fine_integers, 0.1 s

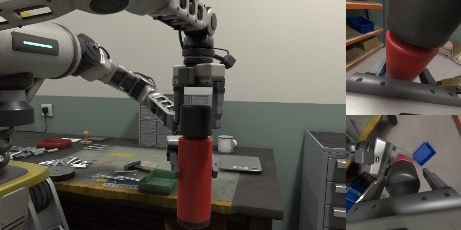R 389 156 1026, 0 -1 -100, 86 -50 0, 98. L 390 147 912, 37 -86 -34, -92 -40 1, 73. Camera 520 -464 1112, -28 95 -12, 96 29 1
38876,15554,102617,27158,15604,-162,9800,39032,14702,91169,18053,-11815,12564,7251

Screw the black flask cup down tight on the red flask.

38813,15536,102704,27163,15601,-145,9800,38996,14702,91367,18029,-11808,12591,6227
